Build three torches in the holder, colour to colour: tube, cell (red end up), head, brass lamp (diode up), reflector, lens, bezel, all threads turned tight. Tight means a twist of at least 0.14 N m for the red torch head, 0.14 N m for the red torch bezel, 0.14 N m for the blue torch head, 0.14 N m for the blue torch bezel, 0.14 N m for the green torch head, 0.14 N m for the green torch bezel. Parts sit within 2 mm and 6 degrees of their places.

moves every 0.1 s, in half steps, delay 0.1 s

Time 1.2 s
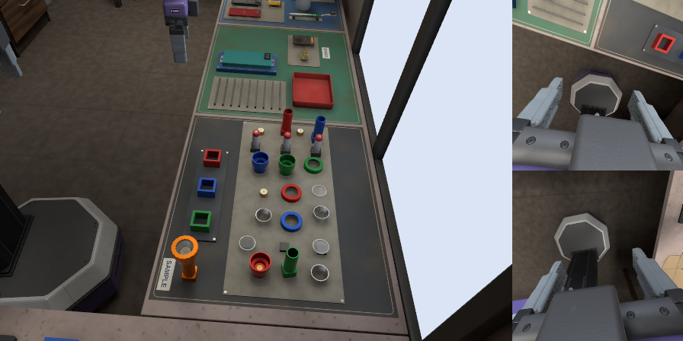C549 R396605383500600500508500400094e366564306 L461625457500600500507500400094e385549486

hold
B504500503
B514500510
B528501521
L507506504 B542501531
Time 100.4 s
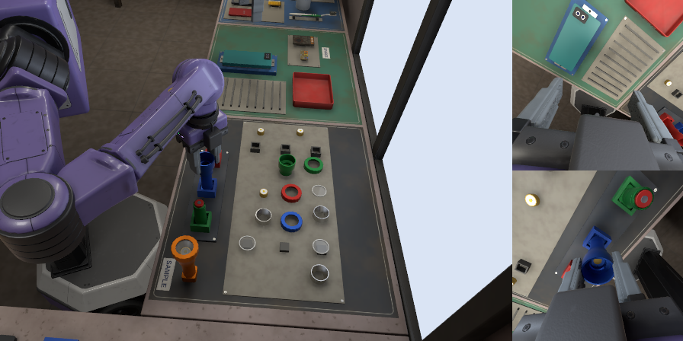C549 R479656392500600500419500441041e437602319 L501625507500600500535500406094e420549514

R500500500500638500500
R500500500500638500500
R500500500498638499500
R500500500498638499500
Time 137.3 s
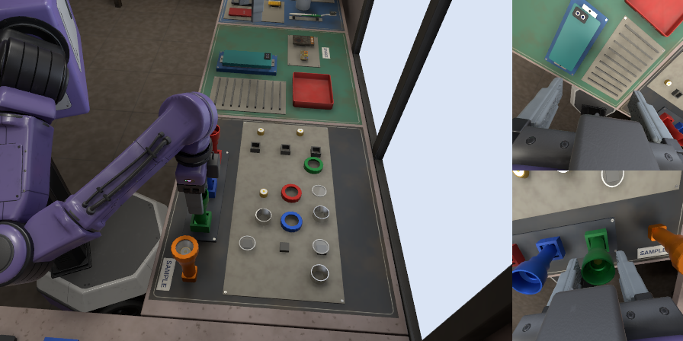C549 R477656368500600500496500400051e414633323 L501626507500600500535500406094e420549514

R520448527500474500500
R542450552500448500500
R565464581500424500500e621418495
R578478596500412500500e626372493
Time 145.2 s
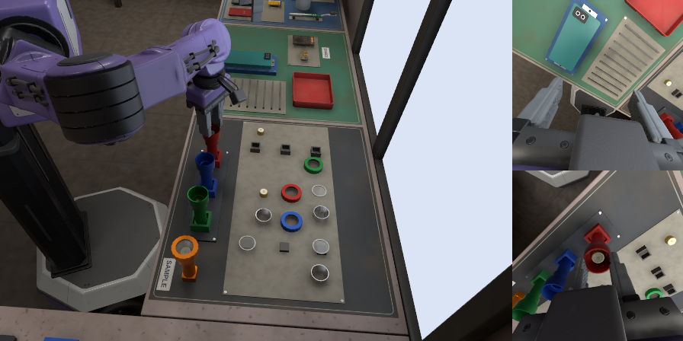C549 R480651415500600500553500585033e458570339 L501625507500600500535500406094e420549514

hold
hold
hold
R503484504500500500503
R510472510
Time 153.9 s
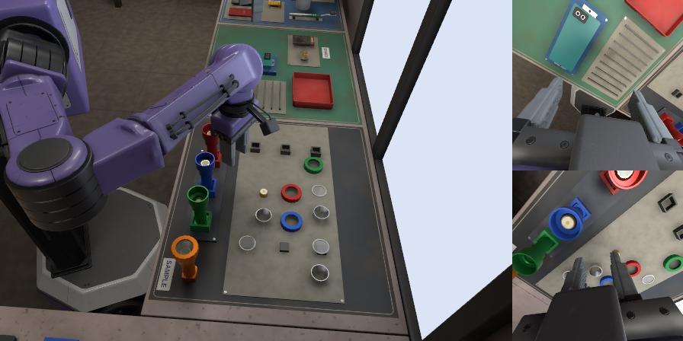C549 R498649391499600500554500584036e446589323 L501626507500600500535500406094e420549514

R584590500
R559602500
R534594500
R516576500
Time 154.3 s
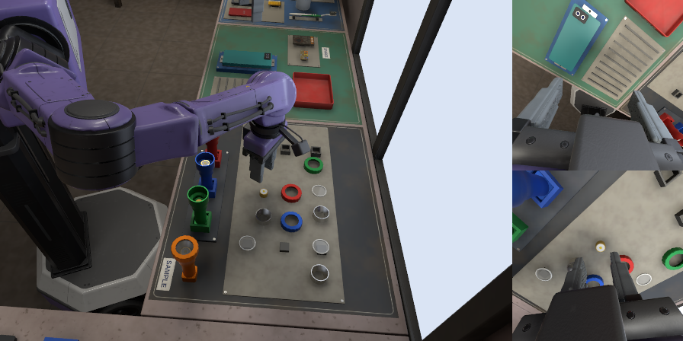C549 R510660391499600500553501585036e456581332 L501626507500600500535500406094e420549514

R505548498
hold
R500508500
hold
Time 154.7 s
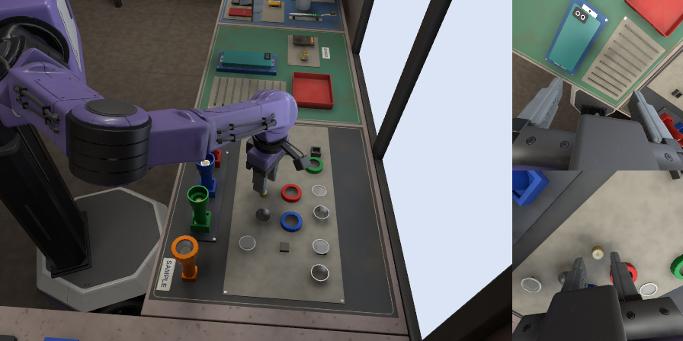C549 R512670391499600500553500585036e459583334 L501625507500600500535500406094e420549514

hold
hold
R500516500
R500532500
R501542498
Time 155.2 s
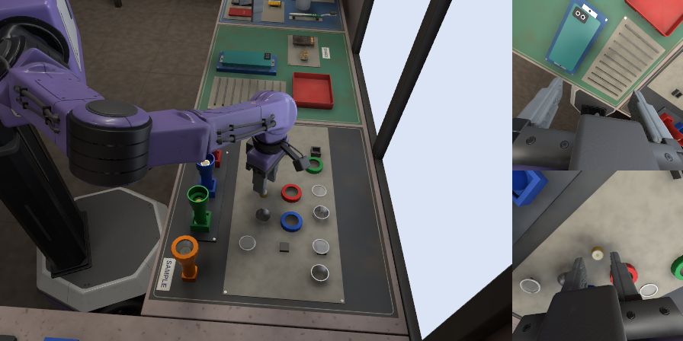C549 R512672391500600500553500584036e459583334 L501625507500600500535500406094e420549514

R501540498
R500526500
hold
hold
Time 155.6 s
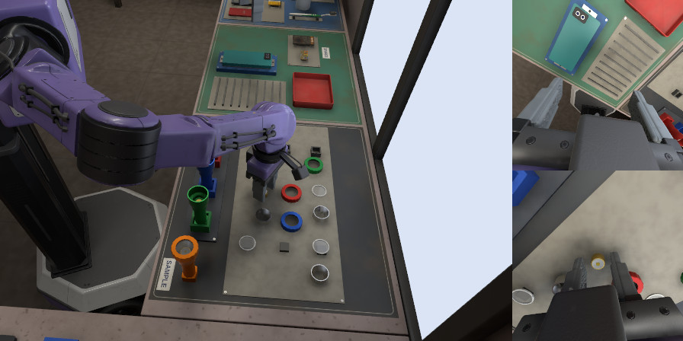C549 R512678390499600500553500585036e461585336 L501626507500600500535500406094e420549514

hold
R500500500500500500480
hold
hold
hold
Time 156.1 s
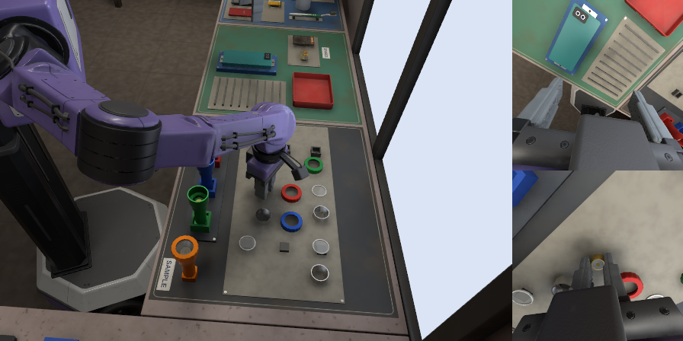C549 R512678391500600500553500585019e461585336 L501626507500600500535500406094e420549514

R500498500
R498480499500500500495
R498458499
R496424498
R489396494
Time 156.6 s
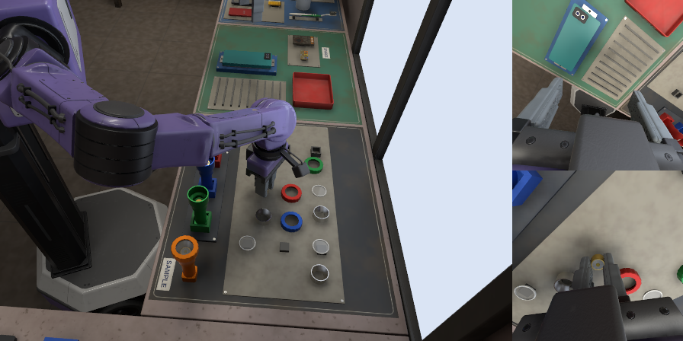C549 R512674390500600500554500584019e460584335 L501626507500600500535500406094e420549514

R477378488
R462374477500500500500
R441388461
R421408448
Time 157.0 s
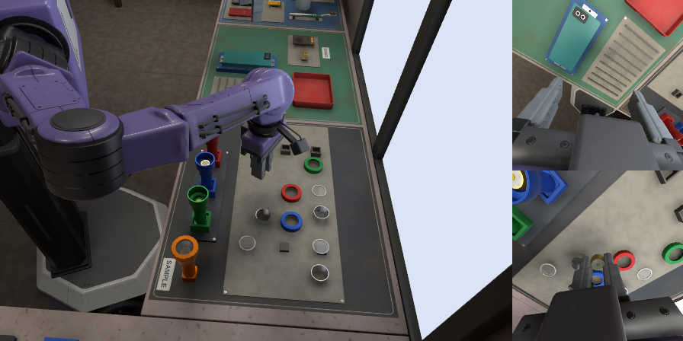C549 R509655388501600500554499584019e453583329 L501626507500600500535500406094e420549514

R402440438e405648440
R390468434e398670458
R385488427e386648475
R390498427
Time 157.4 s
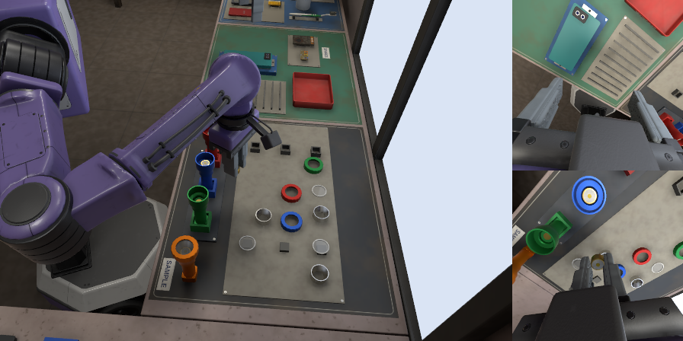C549 R493645378501600501553498585019e438603319 L501626507500600500535500406094e420549514

R406506438
R430510453
R458510473
R480506487497500501500
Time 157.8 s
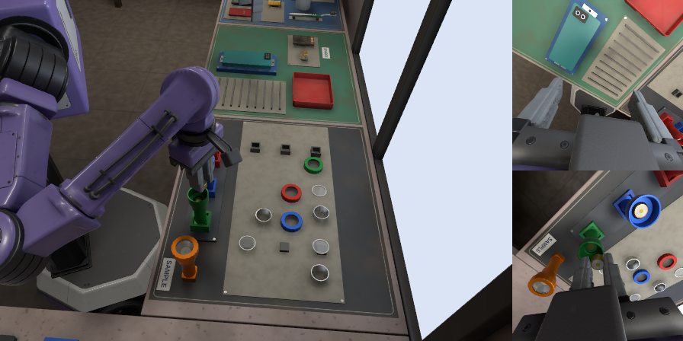C549 R479645369501600501554499584019e420618317 L500625507500600500535500406094e420549514

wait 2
R500500500
hold
R503504499
R503510499
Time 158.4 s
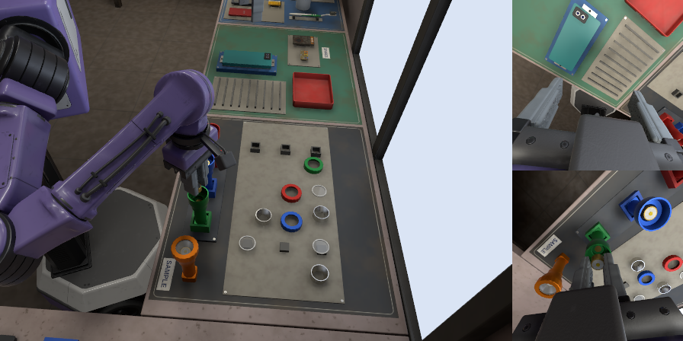C549 R477646368500600500554500584019e417619317 L501625507500600500535500406094e420549514

R503516499
R500520500
R500520500
R500518500
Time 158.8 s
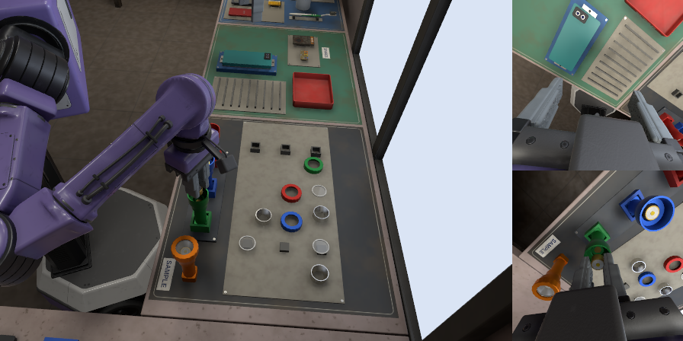C549 R478648368500600500554500584019e416620317 L501625507500600500535500406094e420549514

R500514500
hold
hold
hold
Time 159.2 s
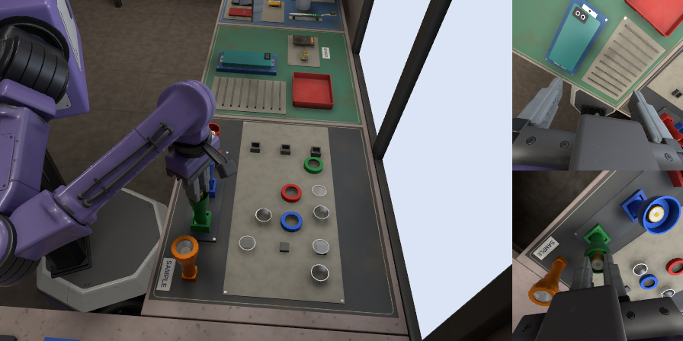C549 R478651368500600500554500584019e415621317 L501626507500600500535500406094e420549514

hold
R500500500500500500514
hold
hold
hold
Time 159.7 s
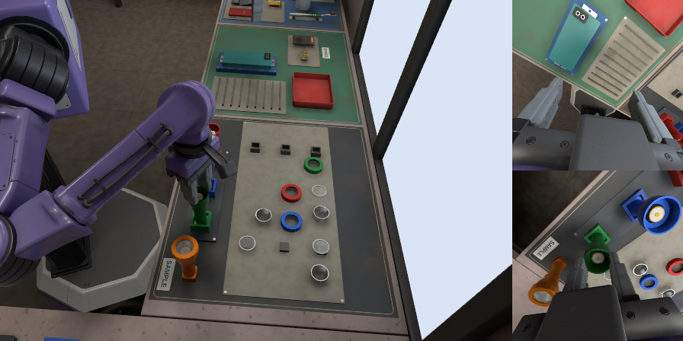C549 R478651368500600500554500584033e415621318 L501626507500600500535500406094e420549514

hold
hold
R509484496500500500519
R524470490
R557468474
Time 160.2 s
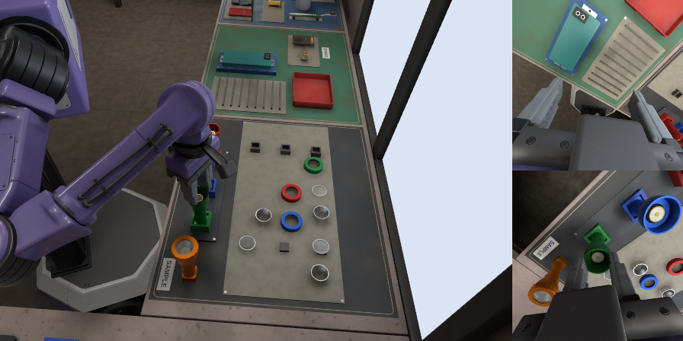C549 R478651367500600500554500584044e415621317 L501626507500600500535500406094e420549514

R590476460
R617490447
R631498443
R635506439
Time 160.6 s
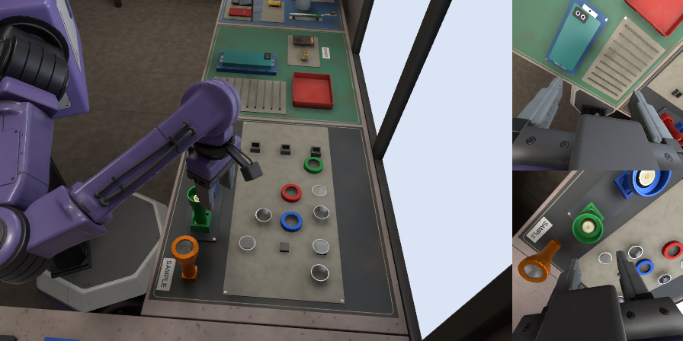C549 R490646362500600500554500584052e424615317 L501625507500600500535500406094e420548514

R635512439
R635520439
R633528440
R629540438
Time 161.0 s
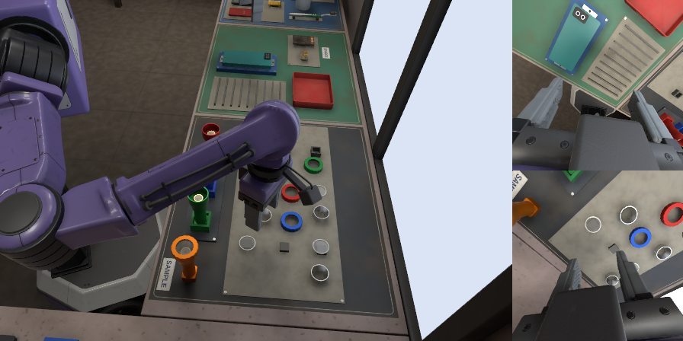C549 R512648352499600500553500585052e436604319 L501625507500600500535500406094e420548514

R624554439
R609574450
R592590461
R561592476
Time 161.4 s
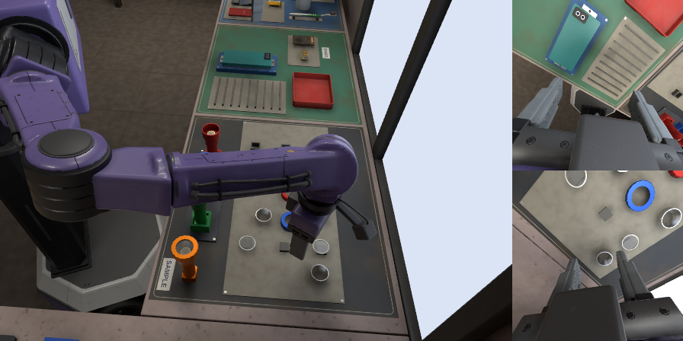C549 R532656342499600500553501585052e451586327 L501625507500600500535500406094e420548514

R534580487
R515552494
hold
hold
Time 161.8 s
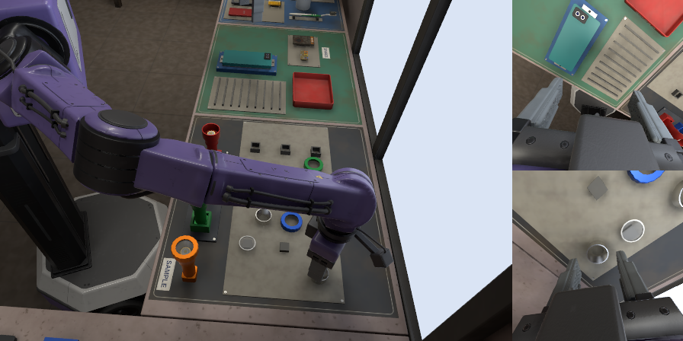C549 R540669339500600500553500585052e461587335 L501626507500600500535500406094e420549514

R500502500
hold
hold
R500516500
R498528499499500502500
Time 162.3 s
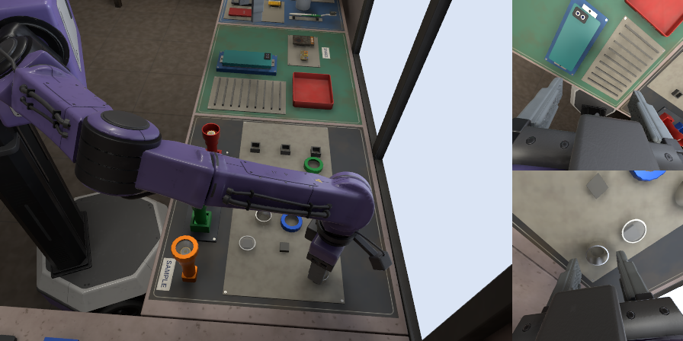C549 R540670339500600500553500585052e461588335 L501626507500600500535500406094e420549514

R498538499
R500536500
R501524498
R500512500
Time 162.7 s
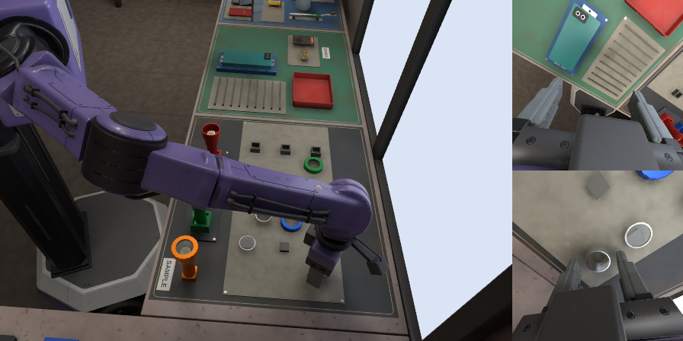C549 R540676339499600500553501585052e462589336 L501626507500600500535500406094e420549514

hold
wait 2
R498500499500500500481
hold
hold
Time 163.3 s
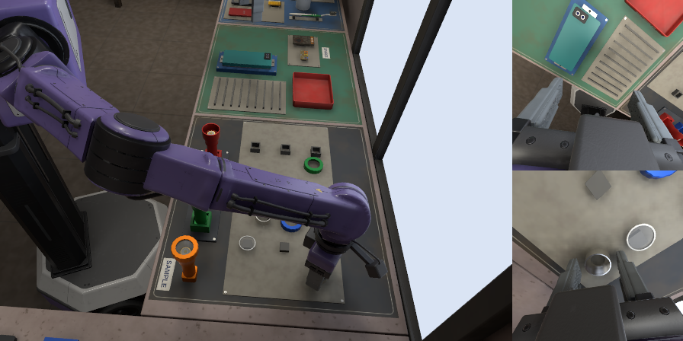C549 R540677339500600500553501585052e463590336 L501626507500600500535500406094e420549514

hold
hold
hold
hold
hold
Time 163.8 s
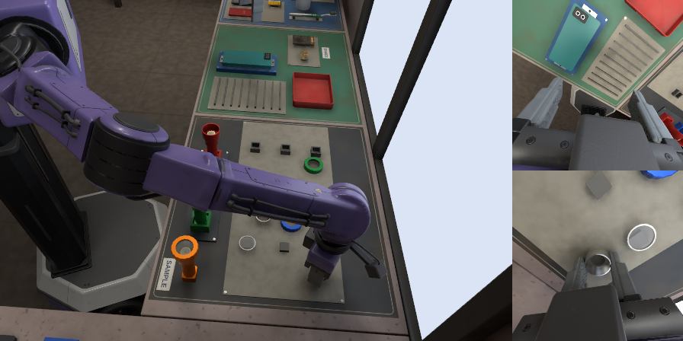C549 R540677339500600500553501585035e463590336 L501626507500600500535500406094e420549514

R500488500
R500470500
R496440503
R490408506
R475386512
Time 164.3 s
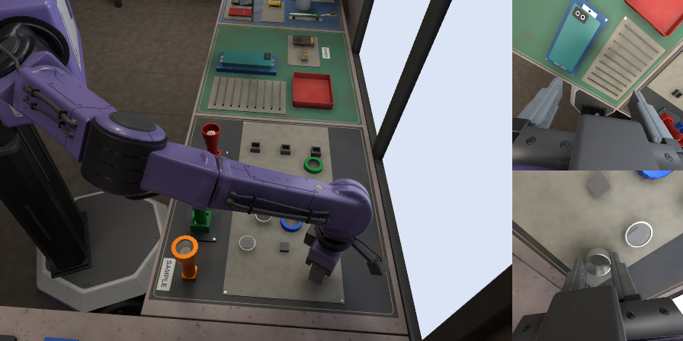C549 R540673339500600500553501585035e461588335 L501626507500600500535500406094e420549514

R457376520
R435386528
R413402539
R396426550
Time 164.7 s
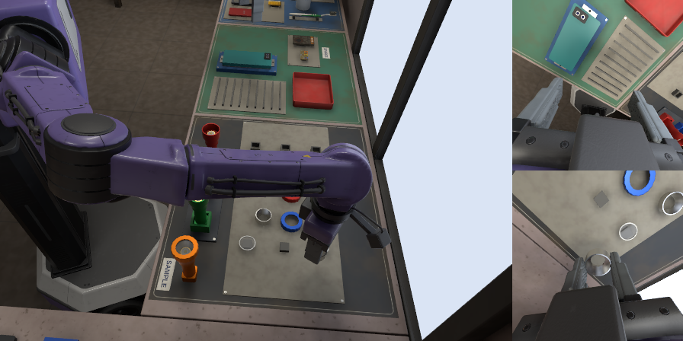C549 R534654341500600500554500584035e452585328 L501626507500600500535500406094e420549514

R383448557502500501500e422622451
R375468562e429628468
R371482558
R368490556
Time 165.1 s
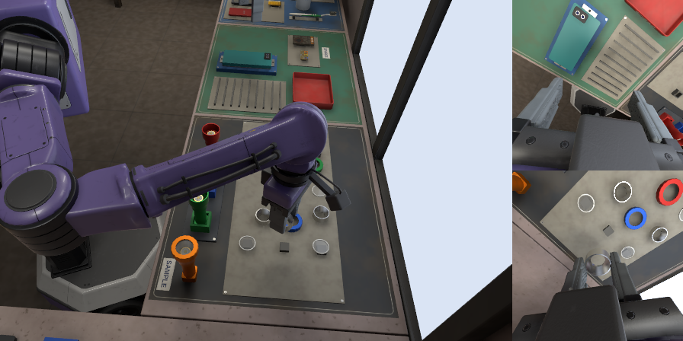C549 R516644350501600500553499585035e439601319 L501625507500600500535500406094e420549514

R365494557
R367498558
R370502555
R387506550
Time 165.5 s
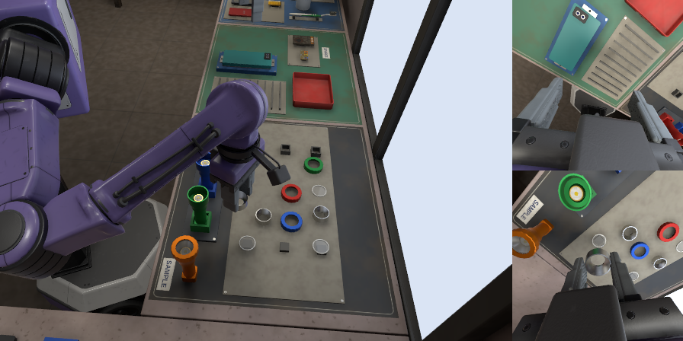C549 R495643360501600500553499585035e427615318 L501625507500600500535500406094e420549514

R410510540
R440510527
R467508514
hold
